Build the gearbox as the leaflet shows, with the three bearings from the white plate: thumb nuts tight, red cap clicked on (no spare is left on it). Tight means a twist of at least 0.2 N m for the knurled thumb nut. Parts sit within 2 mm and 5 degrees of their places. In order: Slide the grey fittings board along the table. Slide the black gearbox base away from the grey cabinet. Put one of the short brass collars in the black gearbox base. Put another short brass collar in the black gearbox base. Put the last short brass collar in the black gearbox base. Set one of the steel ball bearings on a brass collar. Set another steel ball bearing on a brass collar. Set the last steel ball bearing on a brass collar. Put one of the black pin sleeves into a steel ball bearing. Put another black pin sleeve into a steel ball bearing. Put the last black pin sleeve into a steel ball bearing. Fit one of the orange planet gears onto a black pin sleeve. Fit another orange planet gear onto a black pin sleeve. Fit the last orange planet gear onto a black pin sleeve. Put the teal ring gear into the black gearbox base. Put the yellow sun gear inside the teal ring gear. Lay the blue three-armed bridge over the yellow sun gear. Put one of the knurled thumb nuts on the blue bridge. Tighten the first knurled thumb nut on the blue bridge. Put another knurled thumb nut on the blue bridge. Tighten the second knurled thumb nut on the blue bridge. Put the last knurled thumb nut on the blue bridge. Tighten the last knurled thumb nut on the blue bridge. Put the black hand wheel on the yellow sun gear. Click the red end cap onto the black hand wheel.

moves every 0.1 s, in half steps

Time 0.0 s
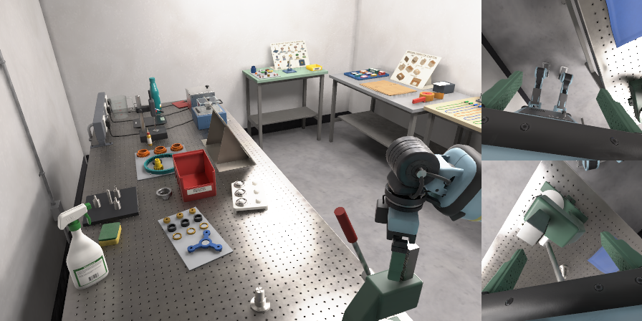C527 R567627384499600501465501406110e634611376 L508646305500600500534500594110e506627237

hold
R500496500 L500496500
R502490499e501492504 L502488499e502490499
R502480499e502482506 L502478499e504478499
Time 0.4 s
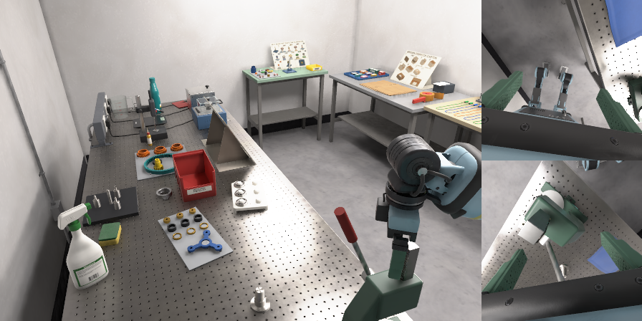C527 R568625384499600501465501406110e634610376 L509644305500600500534500594110e507626237

R502470499e503470501 L502468499e506468498
R502460499e501462497 L500462500e508462499
R500452500501500502500e498456494 L500454500501500502500e511456500
R500448500e497456492 L500448500e513454502
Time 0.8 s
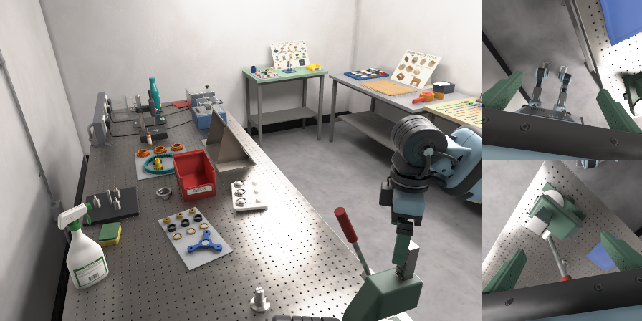C527 R568616384499600501465501406110e635602375 L509635304499600500534500594110e509618237

R502450499e497454491 L502450499e514456504
R502456499e499456492 L500456500e511458502
R500462500e501460497 L500462500e508460499
R500462500e500460500 L500460500e508460499
